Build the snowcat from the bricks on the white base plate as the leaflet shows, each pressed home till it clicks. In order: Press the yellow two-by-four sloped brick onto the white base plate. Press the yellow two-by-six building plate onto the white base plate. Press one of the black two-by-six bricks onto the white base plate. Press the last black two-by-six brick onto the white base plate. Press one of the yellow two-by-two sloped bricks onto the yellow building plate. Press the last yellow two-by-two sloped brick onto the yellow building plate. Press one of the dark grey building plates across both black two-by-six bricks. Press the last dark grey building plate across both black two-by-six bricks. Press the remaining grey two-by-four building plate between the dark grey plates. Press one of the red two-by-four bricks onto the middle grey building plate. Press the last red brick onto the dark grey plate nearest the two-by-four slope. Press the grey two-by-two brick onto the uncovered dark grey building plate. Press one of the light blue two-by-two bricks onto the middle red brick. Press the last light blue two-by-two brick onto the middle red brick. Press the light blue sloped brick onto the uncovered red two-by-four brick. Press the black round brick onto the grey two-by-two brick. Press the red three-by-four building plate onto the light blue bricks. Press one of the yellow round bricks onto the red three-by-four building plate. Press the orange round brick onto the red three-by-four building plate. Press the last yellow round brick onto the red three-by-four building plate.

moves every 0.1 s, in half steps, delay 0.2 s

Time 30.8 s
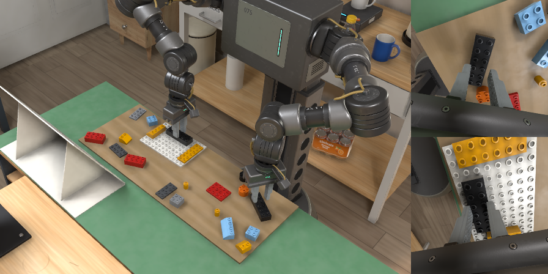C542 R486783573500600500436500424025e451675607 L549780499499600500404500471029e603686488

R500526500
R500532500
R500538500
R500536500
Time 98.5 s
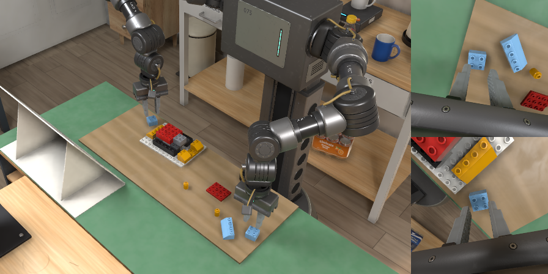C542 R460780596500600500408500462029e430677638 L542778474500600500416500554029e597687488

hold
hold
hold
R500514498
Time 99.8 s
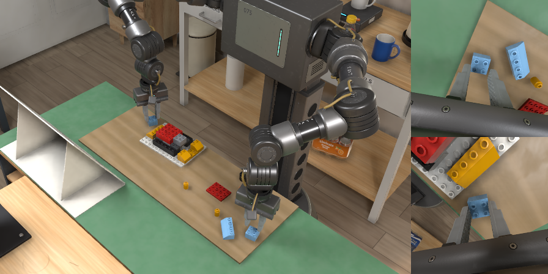C542 R460785595500600500408500462029e430682636 L542780473500600500413500549029e597688488

hold
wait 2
R500482500
R502462500500498500500
R507440493500494500500e513448502
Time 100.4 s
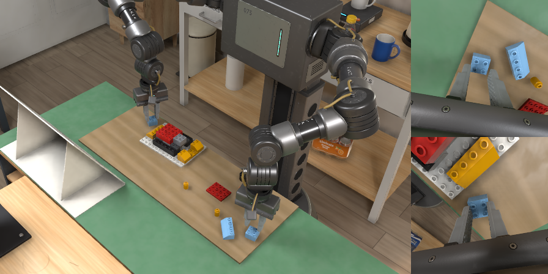C542 R460784595500600500408500462025e430681636 L542780473500600500413500549029e597688488

R517430483500488500500
R537432459500480500500
R556444437502474500500
R566460423502470500500
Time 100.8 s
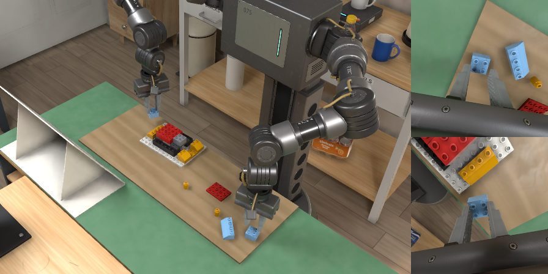C542 R464771591500600499411500454025e433671635 L542779473500600500413500549029e597688488

R569472421500470500500
R563486430500472500500
R553500444500472500500
R538514461498472500500e534506453
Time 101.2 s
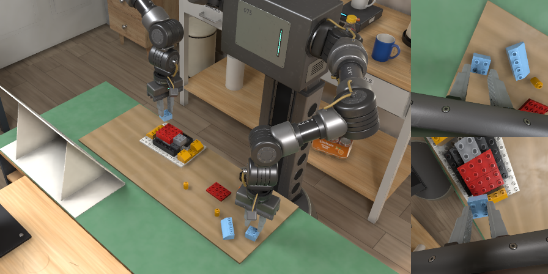C542 R477765576500600501422500437025e444667619 L542780473500600500413500549029e597688488

R524524475498476498500e521510470
R510522488500482498500
R503518495500486500500
hold
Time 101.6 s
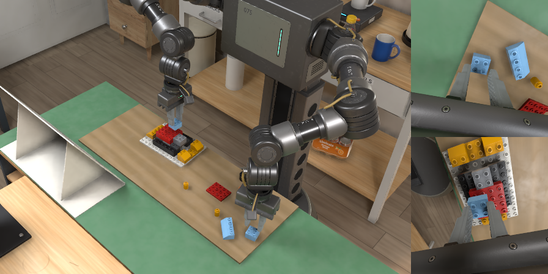C542 R483769570500600500434500425025e449669612 L542780473500600500413500549029e597688488

R500504500
hold
hold
hold
R500504502500498500500
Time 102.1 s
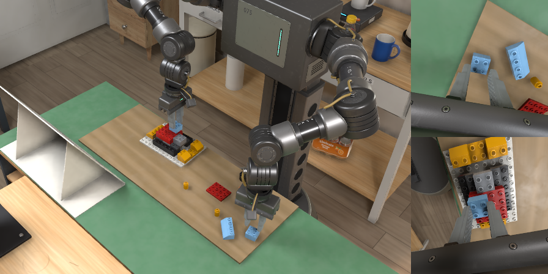C542 R483770570500600500436500423025e449669611 L542780473500600500413500549029e597688488

R500508502
R502510502
R500510500
R500514500
R500520500
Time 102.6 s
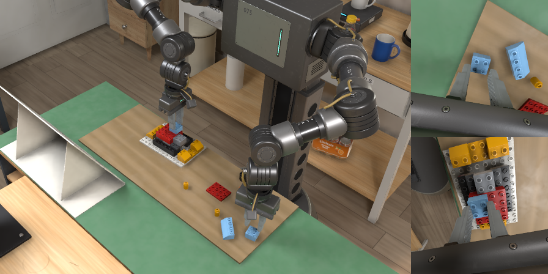C542 R483772570500600500437500422025e449670611 L542780473500600500413500549029e597688488

R500520500
R500514500
R500508500
R500500500
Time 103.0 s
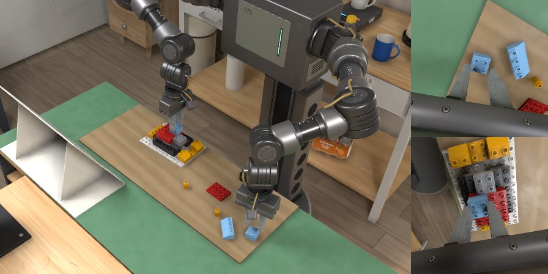C542 R483772570499600500437500422025e449671610 L542779473500600500413500549029e597688488

hold
hold
hold
hold
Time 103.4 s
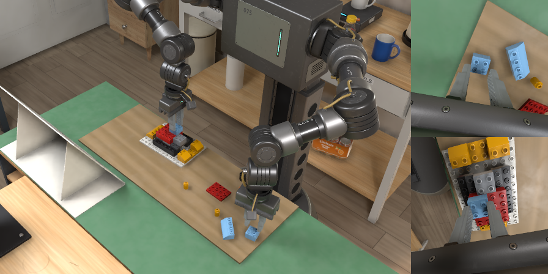C542 R483772570500600500437500422025e449671611 L542780473500600500413500549029e597688488

hold
R500498500500500500510 L498514500
R500498500500500500504 L498528500500498500500
R500500500 L498532500
L498522500
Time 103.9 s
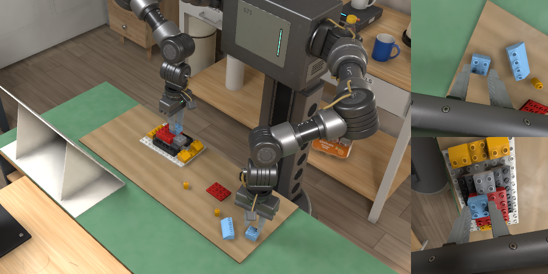C542 R483772570500600500437500422030e449671611 L542782473500600500413500549029e596690488

R500498502 L500512502
R500496502
hold
hold
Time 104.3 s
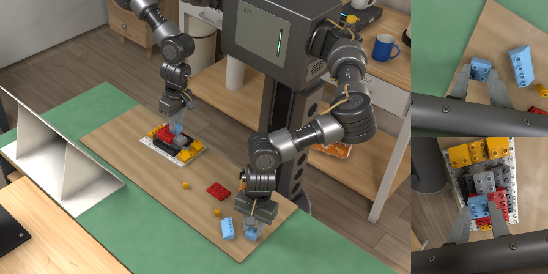C542 R483772570500600500437500422029e449671611 L542785473500600500413500549029e596691488

L500500500500500500471
hold
hold
hold
hold
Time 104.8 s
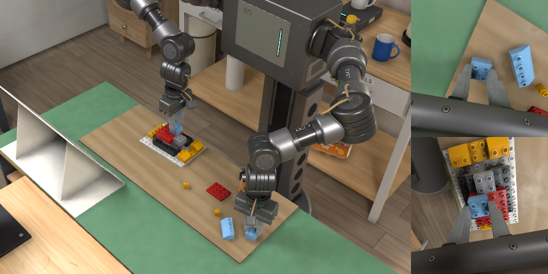C542 R483772570500600500437500422029e449671611 L542785473500600500413500549025e596691488

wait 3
R500480500 L500482500
R496462501 L498462502
R479448508 L487446517500502500500
R456446516 L474444539e483464507
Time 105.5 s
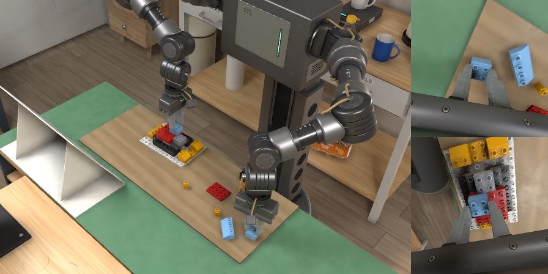C542 R483768570500600500437500422029e449668612 L541782473500600500413500549025e596689488

R428450527 L455454565500504500500e464450515
R408458532500500498540 L440468584500504500500
R399464536500500498540 L434480595500504498500
R396464535500500500540 L434482595500504500500
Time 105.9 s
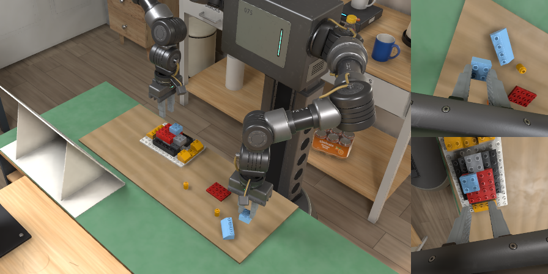C542 R470759574500600500437500422029e444662624 L534773485500600500414500551025e590681490

R400468534500500502540e475478565 L435486593502504500500
R400466532500500502540e480478560 L436486595502506500500e426484529
R400468534500500500540e483484556 L436486595e420470539
R398470534500500500530 L432486595500504500500e419470545
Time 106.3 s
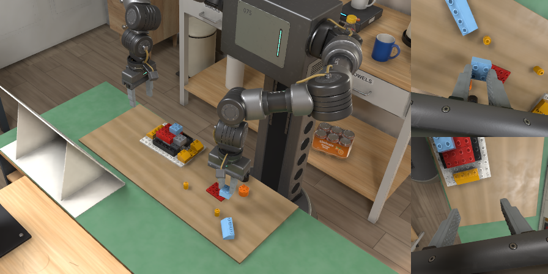C542 R450752581500600500437500422080e438658638 L520770504500600500415500553025e576679495

R410476532 L432486595500504500500e421480547
R425482525 L434486595500506502500
R444490518 L436486595500506502500
R458498514 L436486595
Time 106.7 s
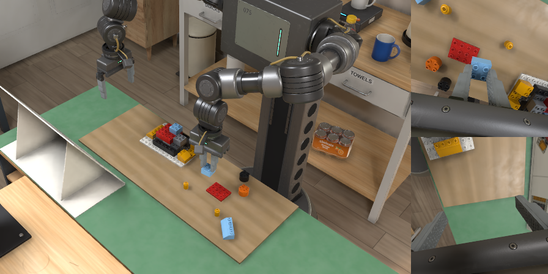C542 R431747588501600499437500422110e435656647 L506767523500600499417500556025e560674504

R473506509 L434486595502504500500
R485510507 L432486595500506500500
R494508503 L434486595500506500500
L436488595500504500500e435492579
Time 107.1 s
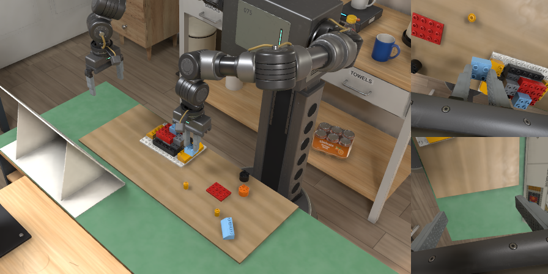C542 R425747590500600500437500422110e434657648 L493764542500600500419500559025e544674517

L444492583500504502500
L453498567500504502500
L466506549500504500500
L476514535500504500500
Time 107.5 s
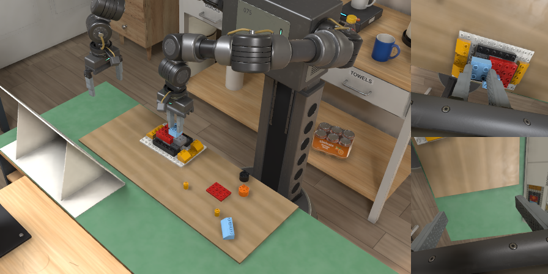C542 R425748590500600500437500422110e434657648 L481762559500600500421500561025e532673531

L487516519
L495514507500502502500
L500510500
L502504500
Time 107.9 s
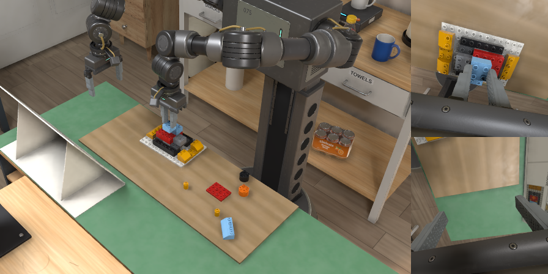C542 R424748590500600500437500422110e434657648 L478765564500600500422500563025e529676536

hold
hold
hold
L498504498
L498510498
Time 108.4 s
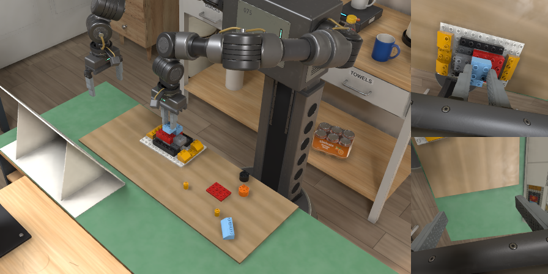C542 R425748590500600500437500422110e434657648 L478766564500600500422500563025e529676536

L500518500
L500522502
L502520502
L502516502
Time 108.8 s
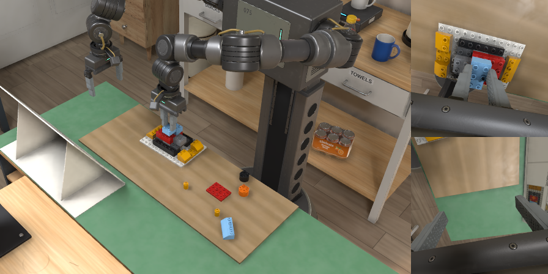C542 R425748590500600500437500422110e434657648 L478769564500600500422500563025e528678536

L502512500
L500512500
L500514500
L500520500
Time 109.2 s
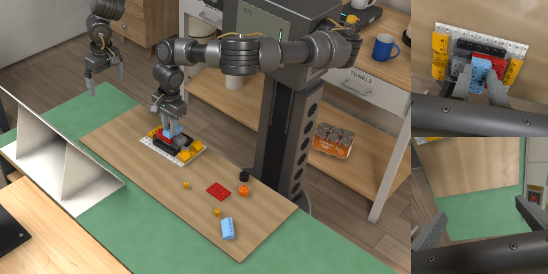C542 R425748590500600500437500422110e434657648 L478772564500600500422500563025e528680536

L500520500
L500514500
L500508500
L500500500
hold
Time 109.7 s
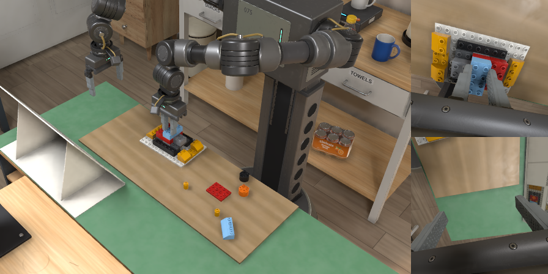C542 R425747590500600500437500422110e434657648 L478772564499600500422500563025e528681536

hold
hold
hold
hold
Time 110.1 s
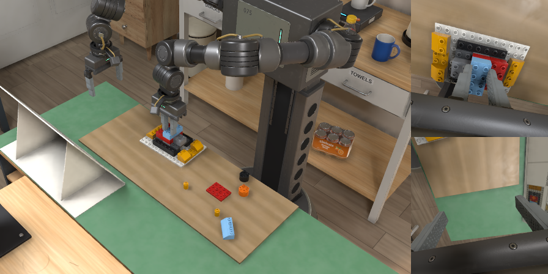C542 R425748590500600500437500422110e434657648 L478772564500600500422500563025e528681536

L500498500500500500510
L500498500500500500504
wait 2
L500488500
L500470500
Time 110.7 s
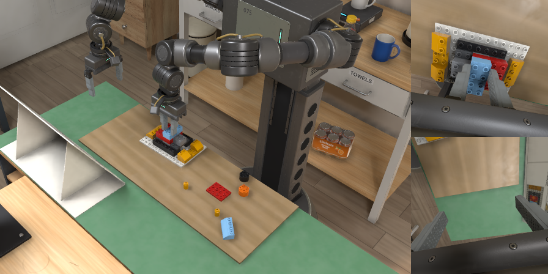C542 R425748590500600500437500422110e434657648 L478772564500600500422500563029e528681536

L509458484500504500500
L527464455500508500500
L541480424500514500532
L554498401502520500500e558482427
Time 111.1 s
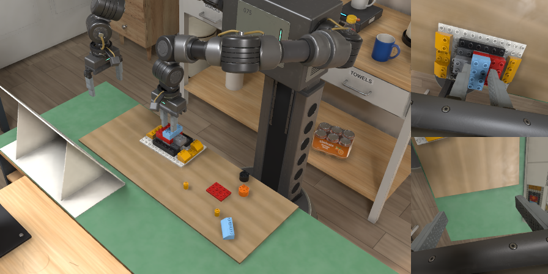C542 R424748590500600500437500422110e434657648 L479766562500600499423500564029e531676533

L560510392502524498500
L561514388500526498500
L559516388500526500500
L560516390500524500500
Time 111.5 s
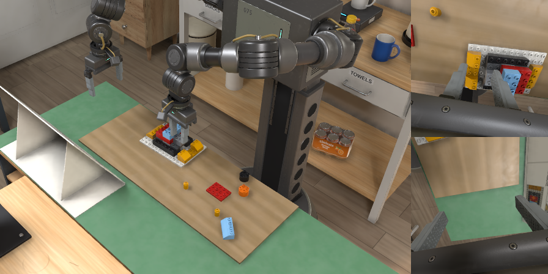C542 R425748589500600500437500422110e434657648 L490766542500600500433500575054e543673518

L562516390500524500500
L561516388500526500500
L560514390500526500500e566498458
L560514390498524500500e561498465
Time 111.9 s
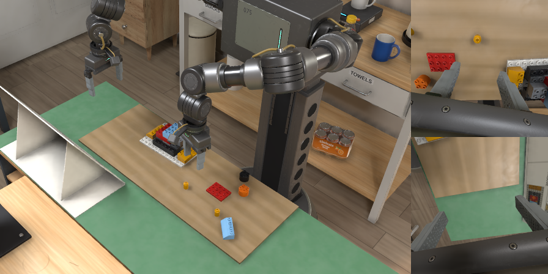C542 R425748590500600500437500422110e434657648 L502769520500600500448500585061e558674505

L560514390498524500500
L558516392500526500500e559518465
L555518397500526500500e551526469
L549520410500526500500e546534472
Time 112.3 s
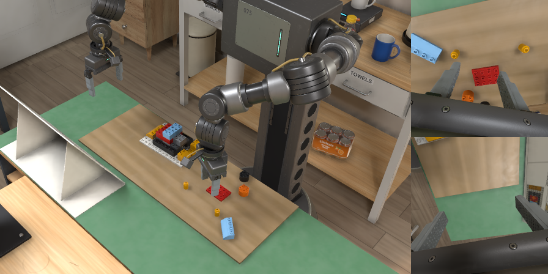C542 R425748590500600500437500422110e434657648 L514772498500600500463500593061e571675498

L539520432498524500500e531530480
L528520450498522500500
L517518469498520498500
L509516482500514500500
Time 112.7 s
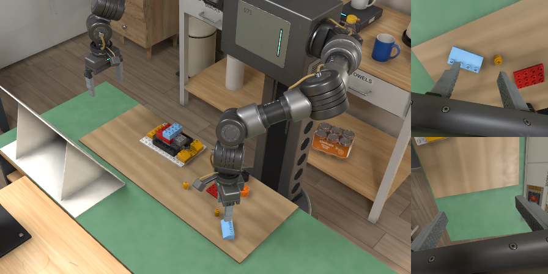C542 R425748589500600500437500422110e434657648 L523776481500600500481500598061e578681494

L503512491500510500500e505518495
Le502510498
hold
L500498502
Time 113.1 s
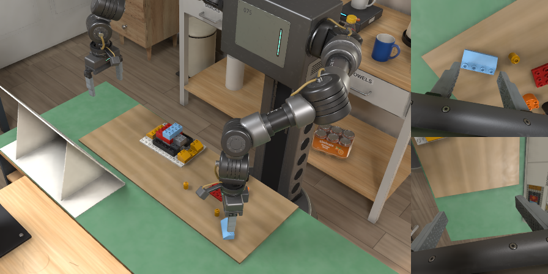C542 R425748590500600500437500422110e434657648 L525779477500600500490500599061e578684493

hold
hold
hold
L500516500
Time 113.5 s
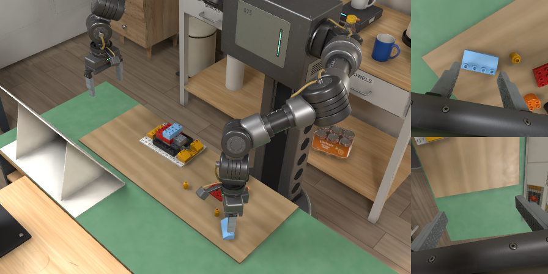C542 R425748590500600500437500422110e434657648 L525779477500600500490500599061e578683493

L500528500
L500532502
L500522500
L502512500
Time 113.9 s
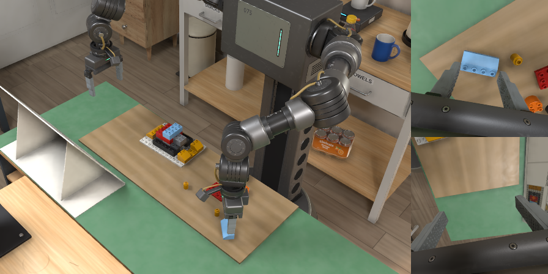C542 R425748590500600500437500422110e434657648 L525783477500600500490500599061e578686493

hold
L500500502
L500500502500500500460
L500500500500500500460
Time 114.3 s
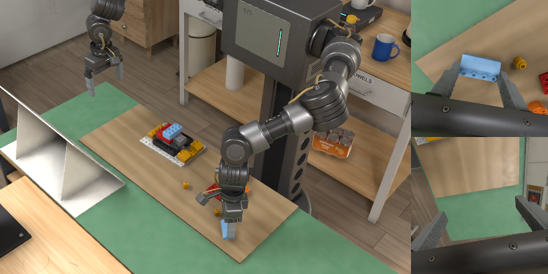C542 R425748590500600500437500422110e434657648 L525785477500600500490500599061e577687493

L500500500500500500460
L500500500500500500490
L500500500500500500490
L500500500500500500490
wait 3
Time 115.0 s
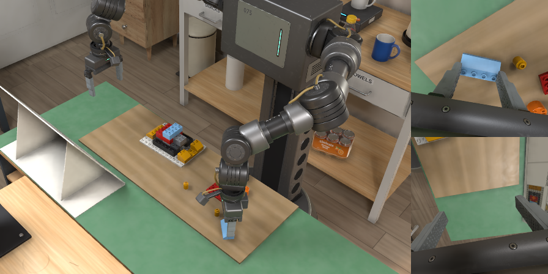C542 R425748590500600500437500422110e434657648 L525785477500600500490500599056e577687493

hold
L500480500
L499458504
L490442522500504500500
L478442547500510500500
L460452574500516500500
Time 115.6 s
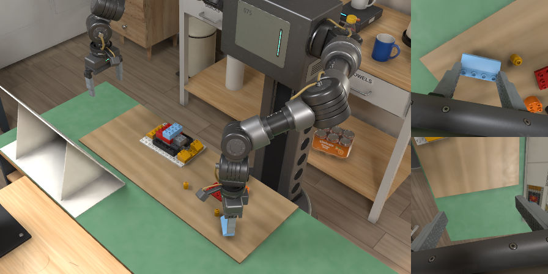C542 R425748589500600500437500422110e434657648 L524778479500600500491500600056e578683493

L446466597500522500500
L442478608502522498500
L440482610502522500500
L442482610500522500500
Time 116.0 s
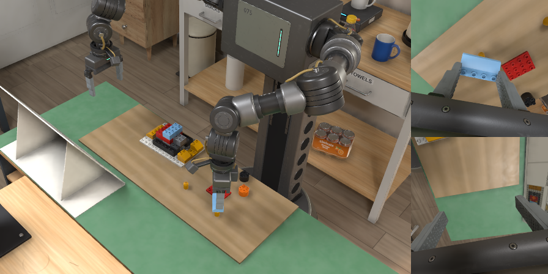C542 R425748590500600500437500422110e434657648 L515771496500600500504500600056e571677497

L443482612500524500500
L442482610500524500500
L442484610502522500500e430486553
L442484610502522500500e430480561
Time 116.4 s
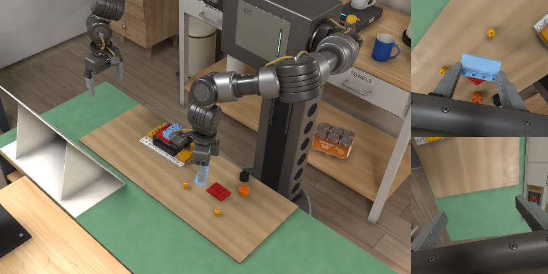C542 R425748590500600500437500422110e434657648 L503767519500600499520501598056e558674506

L441484612500524500500e429484567
L443484612500524500500
L442484610500522500500
L442484608500522502500
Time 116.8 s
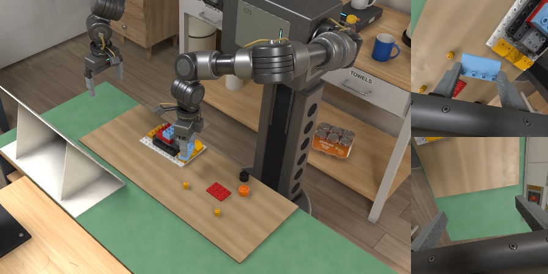C542 R425748590500600500437500422110e434657648 L491764541500600500536500593056e543672519

L442486608500522502500
L450492596500522500500
L457500581500522500500
L469510556502522502500
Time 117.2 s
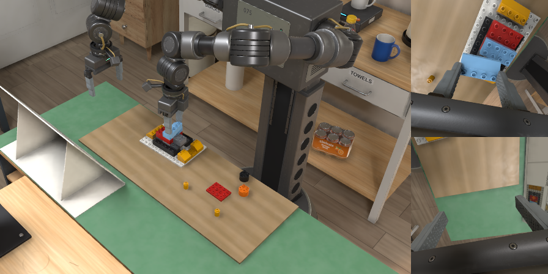C542 R425748590500600500437500422110e434657648 L479761562500600499550500587056e531671536

L481518540502520502500
L491520518500516500500
L497518507500510500500
hold
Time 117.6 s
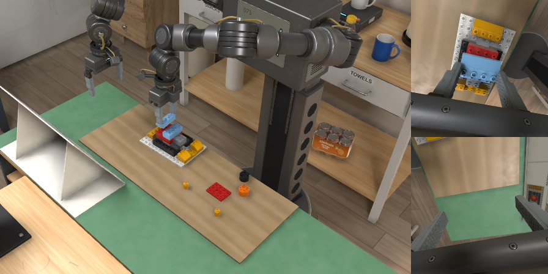C542 R425748590500600500437500422110e434657648 L475764571500600500561500579056e526673544

L500504500500502500500
hold
hold
hold
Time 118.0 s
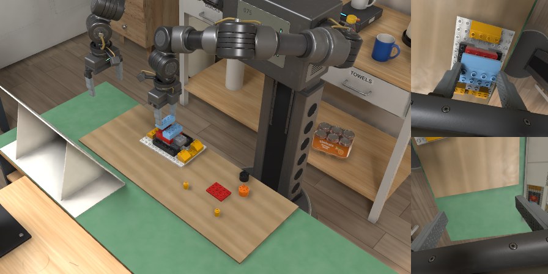C542 R425748590500600500437500422110e434657648 L474766572500600500563500578056e525674544

L500514502
L500526502
L500530502
L502520498
L502512498
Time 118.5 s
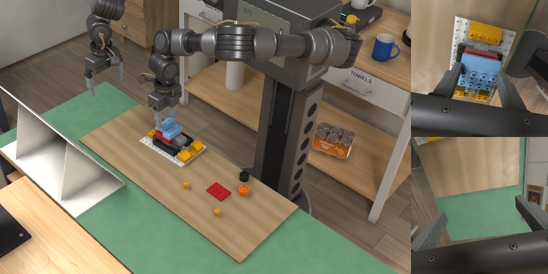C542 R425748590500600500437500422110e434657648 L474770572500600500563500578056e524677544

L502508500
L502508500
L500510502
L500512500
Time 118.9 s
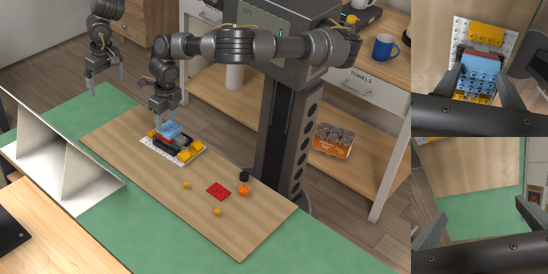C542 R425747590500600500437500422110e434657648 L475772571500600500563500578056e524678544

hold
hold
L500516502
L500522502
L500526502
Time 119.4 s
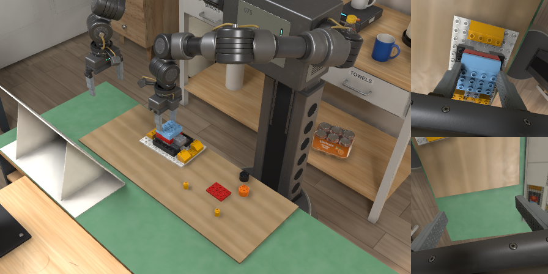C542 R425747590500600500437500422110e434657648 L475772571500600500563500578056e524678544

L500528502500500498500
L500528500497500496500
hold
L500528500497500494500
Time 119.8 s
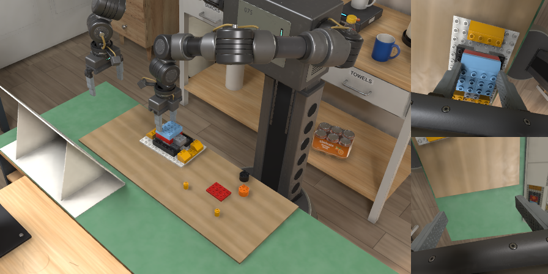C542 R425747590500600500437500422110e434657648 L475772572500600499563500578056e524679545

L500528500497500494500
hold
L500524500
L500512500502500502500
